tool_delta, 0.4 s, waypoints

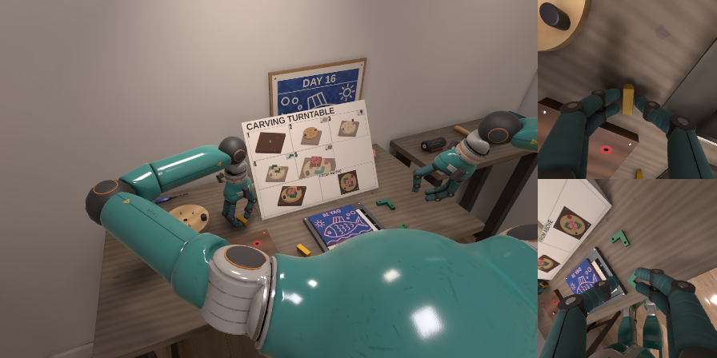R 397 522 630, -32 91 25, 90 38 -22, 22, tips 0 -20 145, 12 19 147, -12 19 147. L -106 624 653, 0 100 0, 70 0 71, 20, tips 0 19 146, 12 -18 146, -12 -18 146. Base. Camera 1471, -2 59 80, 100 4 0

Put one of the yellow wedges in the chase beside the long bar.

Rt500500500i500500500m500499500 L500500501500500500491t500495500i500504500m500505500
